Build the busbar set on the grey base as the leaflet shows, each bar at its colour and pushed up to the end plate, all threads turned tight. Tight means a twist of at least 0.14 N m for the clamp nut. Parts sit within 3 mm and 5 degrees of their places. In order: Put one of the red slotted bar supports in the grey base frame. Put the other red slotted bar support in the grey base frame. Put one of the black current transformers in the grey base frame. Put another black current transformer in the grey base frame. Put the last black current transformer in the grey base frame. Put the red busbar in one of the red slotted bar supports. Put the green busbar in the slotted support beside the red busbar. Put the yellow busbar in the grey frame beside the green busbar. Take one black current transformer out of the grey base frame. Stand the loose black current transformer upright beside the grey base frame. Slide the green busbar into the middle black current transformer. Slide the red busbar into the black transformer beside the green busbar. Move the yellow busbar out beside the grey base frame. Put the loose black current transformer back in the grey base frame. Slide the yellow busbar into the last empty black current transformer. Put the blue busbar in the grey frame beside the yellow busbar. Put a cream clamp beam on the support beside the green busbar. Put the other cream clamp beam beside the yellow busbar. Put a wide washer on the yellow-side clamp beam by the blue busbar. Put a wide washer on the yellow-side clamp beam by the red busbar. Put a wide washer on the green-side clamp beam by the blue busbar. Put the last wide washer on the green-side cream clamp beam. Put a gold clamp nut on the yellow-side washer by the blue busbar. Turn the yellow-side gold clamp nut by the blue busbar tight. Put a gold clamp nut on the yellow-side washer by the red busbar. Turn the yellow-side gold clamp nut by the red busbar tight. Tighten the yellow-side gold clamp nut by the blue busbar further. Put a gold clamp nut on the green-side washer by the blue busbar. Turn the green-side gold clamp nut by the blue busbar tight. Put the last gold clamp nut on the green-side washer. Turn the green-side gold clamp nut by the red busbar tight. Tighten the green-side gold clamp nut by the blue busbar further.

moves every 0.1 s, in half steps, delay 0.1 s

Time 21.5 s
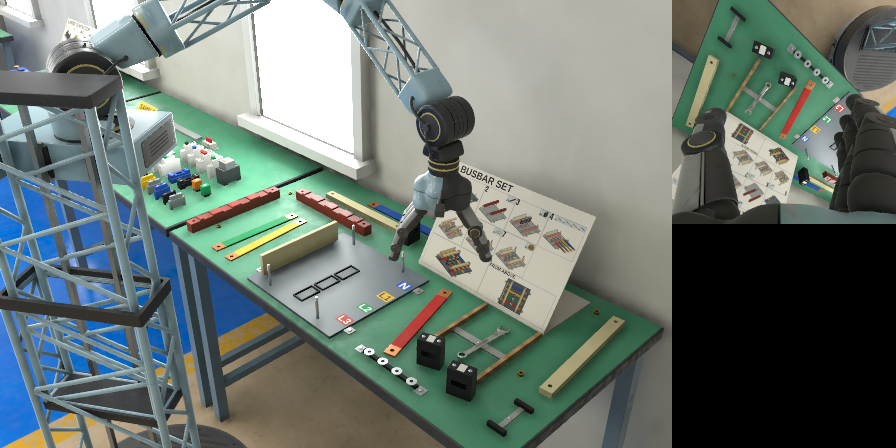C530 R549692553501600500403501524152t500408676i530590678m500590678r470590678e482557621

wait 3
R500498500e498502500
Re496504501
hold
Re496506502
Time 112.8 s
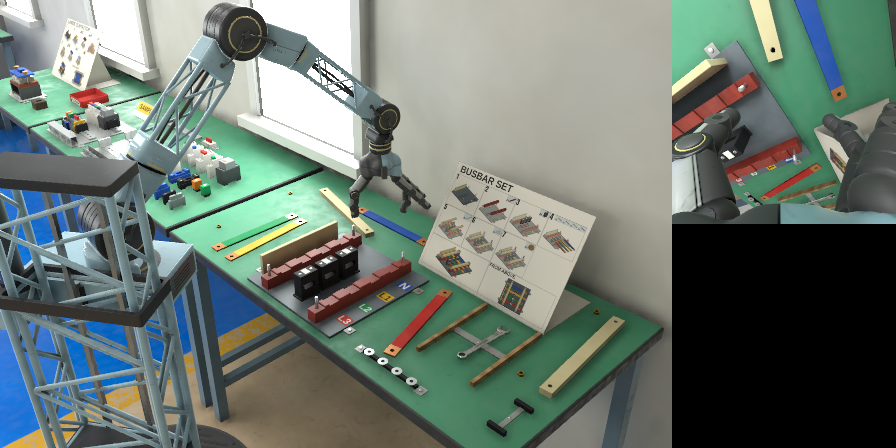C530 R524735675500600500600500509112t500428676i530625657m500563678r470625657e442599634

R508498392500526500500t500508500m500489500
R512502392500526500500t500508500m500489500
R514506391498524502500t500509500m500488495
R518508391498524502500t500509500m500488490
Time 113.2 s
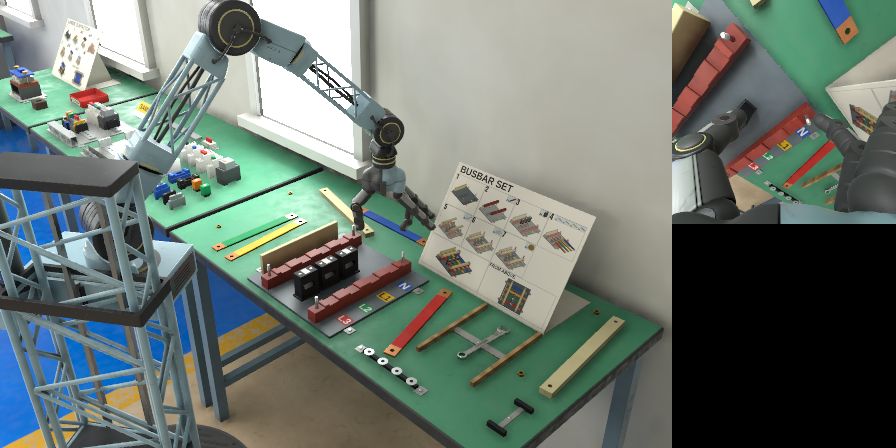C530 R526735652500600501599500489089t500437676i530625657m500550678r470625657e441593624

R520508392500524500500t500510500m500489486
R520506392500524500500t500509500m500490487
R520508392498524500500t500509498m500491492
R525510394498526500500t500510493m500492496
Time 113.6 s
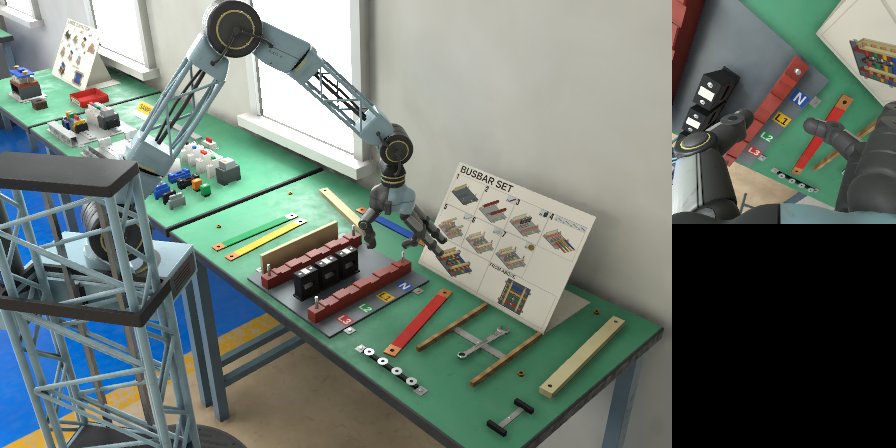C530 R530737626499600501595501469061t500448676i530625657m500533661r470625657e444592615

R527516396500526500500t500511488m500498499
R531522397500526500500t500511485m500497500
R536532403498526500500t500510488m500498500
R539542410498522500500t500509493e548532468
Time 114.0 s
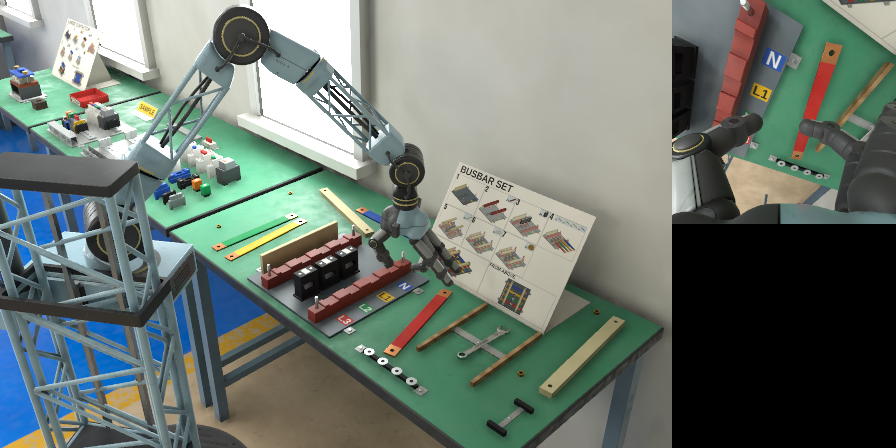C530 R537742603499600501587501451041t500464660i530625657m500528660r470625657e452596608

R538550422500516500500t500506499
R534554437500512498500t500498504i500499501m500493497r500498501
R520552465t500494503i500500499m500499500r500500499
R507542489500502498500t500498499r500501499
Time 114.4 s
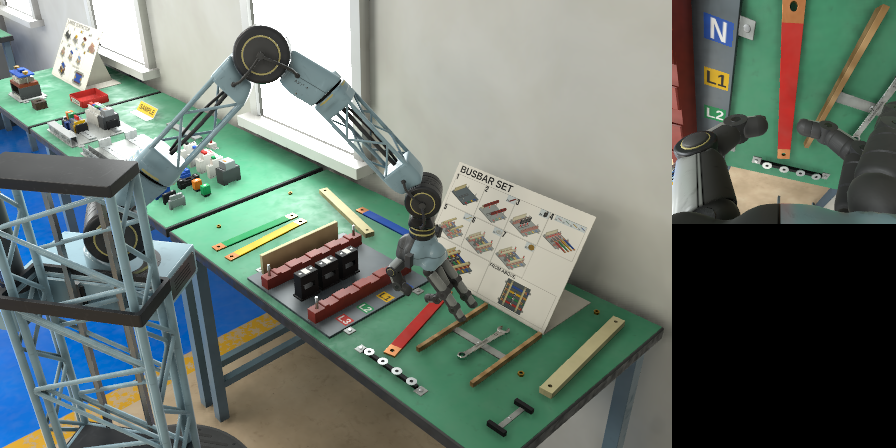C530 R543752590499600501582501443034t500467660i530624657m500524659r470623658e460602603

R500522498t500502497i500501499m500503501
Rt500503498
R500498500
Rt500504500
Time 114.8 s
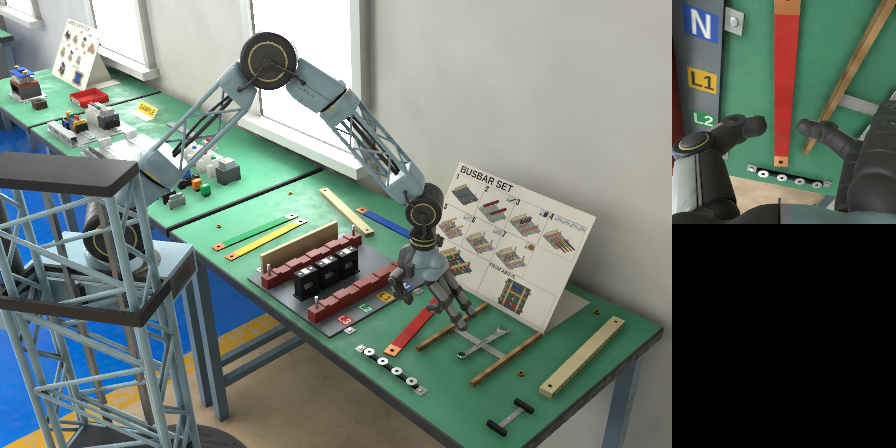C530 R544756590499600501582501443037t500467658i530622660m500527660r470625656e463605602

R500500500t500506498i500501499m500493497r500497503
Rt500502500i500502498m500500501r500500501
Rt500501500i500503497m500501501
hold
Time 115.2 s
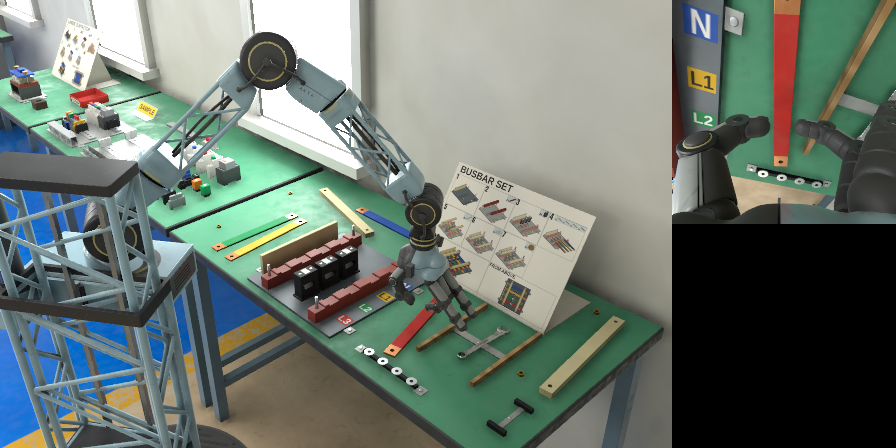C530 R544756590499600501582501443030t500471657i530622660m500524659r470624657e463605602

Ri500504496m500502500
hold
R500502500i500504496
R498516500i500503497
R498532502
R498542502
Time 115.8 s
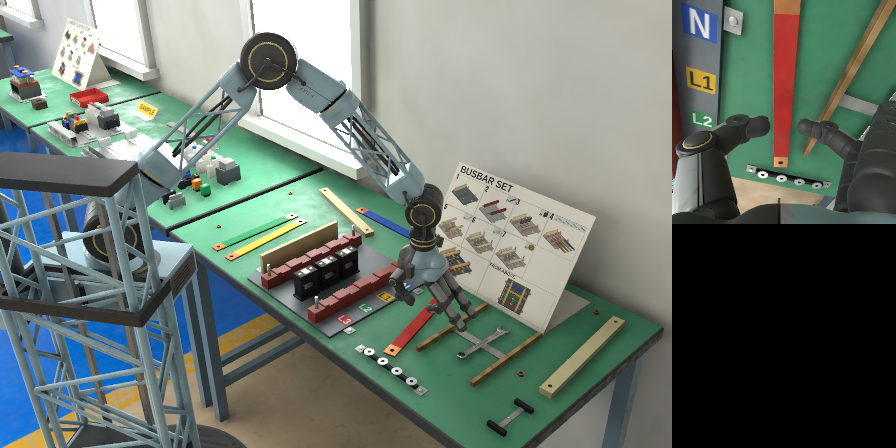C530 R544758590500600501582501443033t500471658i530622660m500527660r470624658e464606602

R498542500
R498532500
R498522500i500503497
R498516500
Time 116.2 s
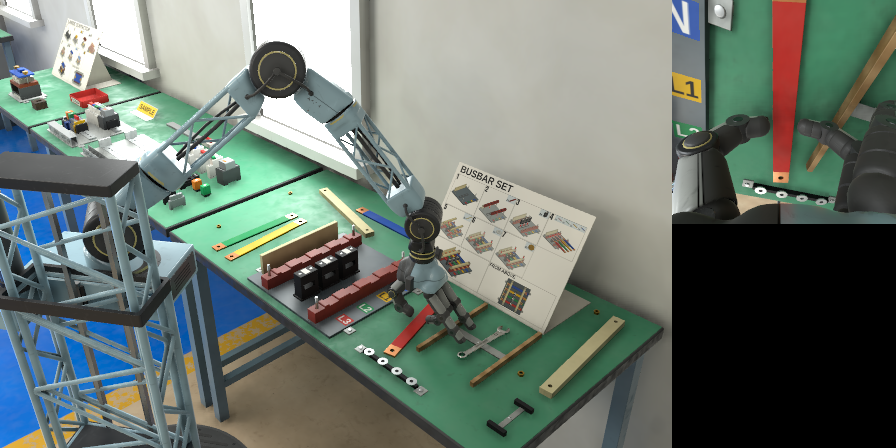C530 R543766590499600501582501443033t500471658i530621660m500527660r470624658e468611602

R500512500
Ri500501500
R498502500
hold
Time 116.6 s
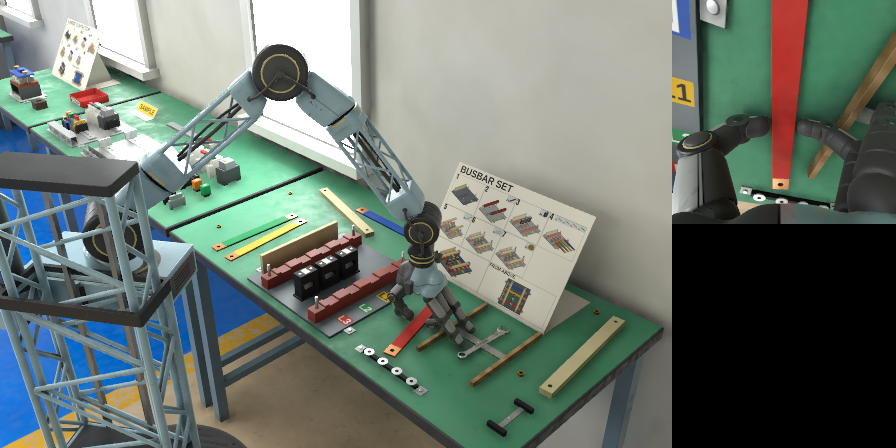C530 R543768590500600500582500443033t500471658i530621660m500527660r470624658e469612602

Ri500504496
Rt500502500m500499501
R500498500t500505500i500503498m500495500
R500494500t500508500m500492500
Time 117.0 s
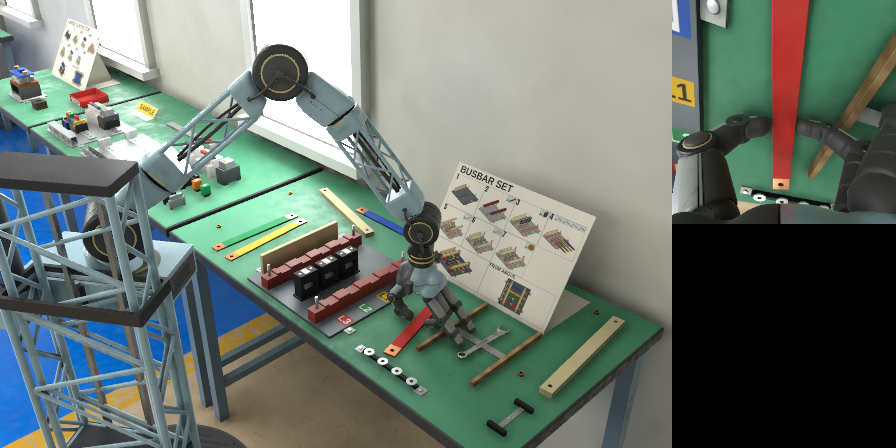C530 R543768590500600500582500443033t500471658i530624657m500527659r470624658e469612602

Rt500511500m500490500
Rt500510500i500499501m500501500
Rt500500498i500497503m500495497r500499500
R500502500i500495504m500493496r500498502
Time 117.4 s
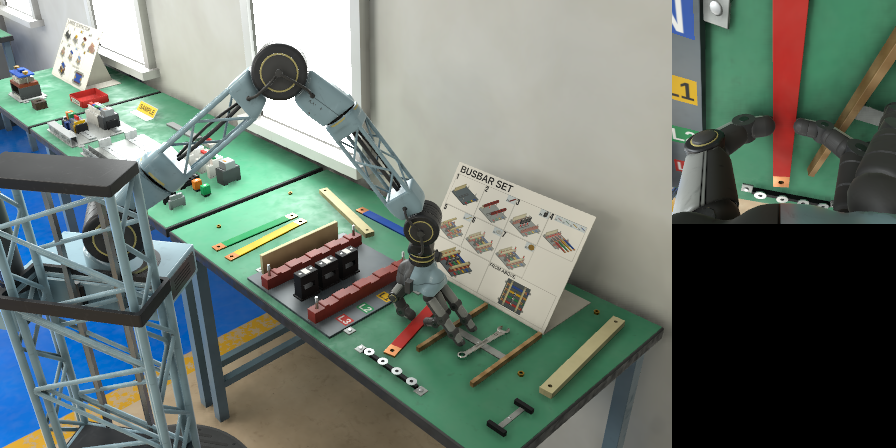C530 R543767590500600501582501443022t500478659i530625656m500523661r470624658e468611602

Rt500501497i500495504m500489496r500497502
Ri500496504r500499501
Rt500505498i500493505r500499501
Rt500506497i500493505m500491496r500499500
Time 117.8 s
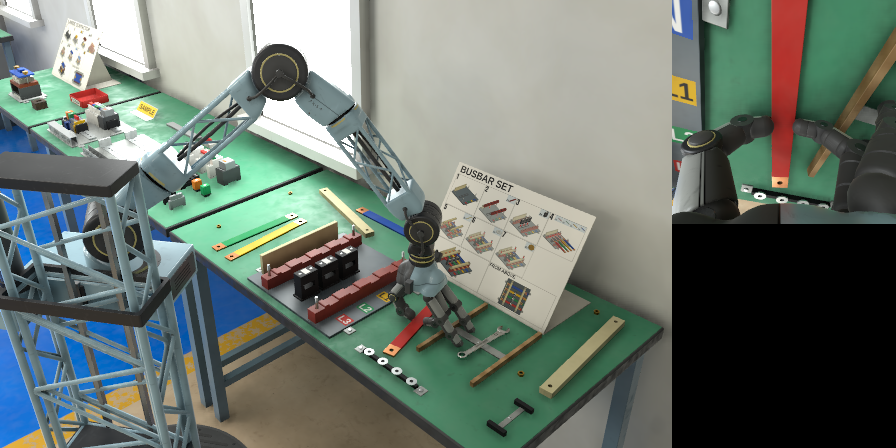C530 R543768590500600500582501443022t500475658i530620661m500521660r470618663e468611602

Rt500507497m500490496r500498501
Ri500493505m500489495r500498501
Rt500508496m500488495r500493505
Rt500509496i500493505m500487494r500492506
R498500500
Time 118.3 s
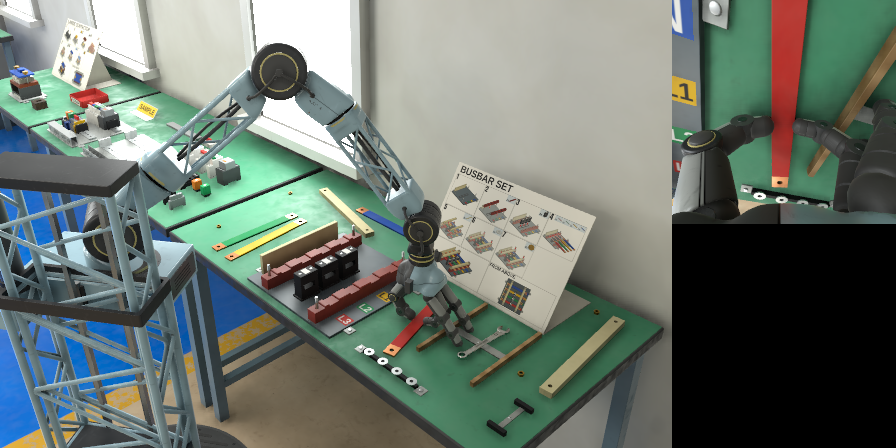C530 R543767590500600500582500443022t500475658i530616664m500521660r470616664e468611603

R498498500t500510495i500492505m500485493r500493505
hold
R498498500t500511494i500493505m500483491
R496496501
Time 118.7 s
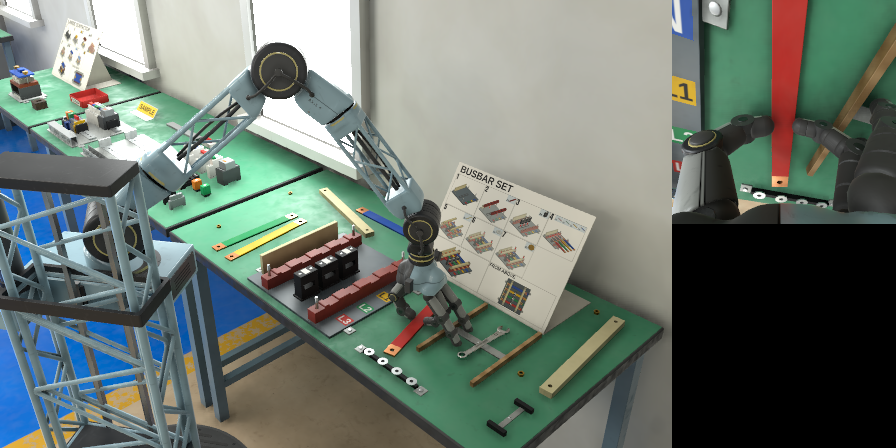C530 R544767590501600500582499443021t500476659i530613665m500521661r470613666e468611603

Rt500512493i500493505m500481490
R498494500t500513493i500492505r500495503
R498492500i500492505m500480489r500495503
R498490500t500514492i500492505m500479488r500494503
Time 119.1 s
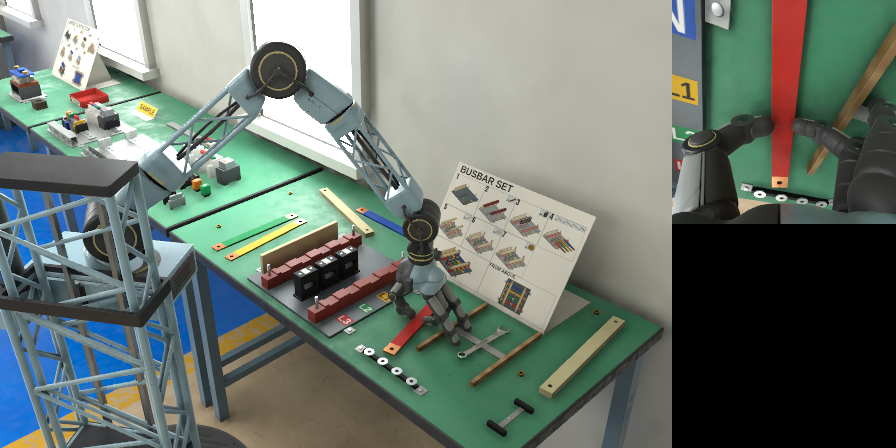C530 R543767590501600500582499443021t500476659i530612667m500520661r470611668e468610603

R498488498i500492505r500494504
R500478498500500502500t500515492i500492505m500478487r500494504
R496468499500496502500i500493504m500477486r500494503
R490466497500486502500t500516491i500495502m500476486r500497501
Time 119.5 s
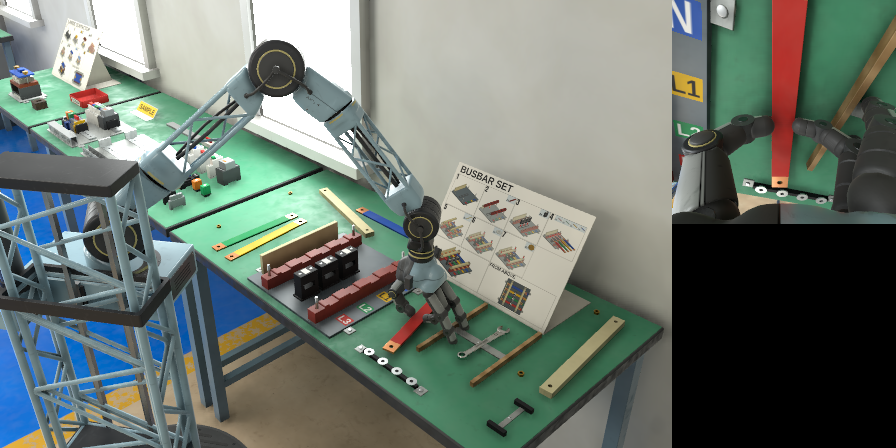C530 R543764590500600500582500443021t500476659i530605671m500521661r470604672e467609603

R481466492500476500500i500496502m500476485r500498501
R468468490500466500500t500516490i500496502m500475485r500497501
R458464489502460500500
R450462488502458502500t500517490i500497501m500474484r500496502
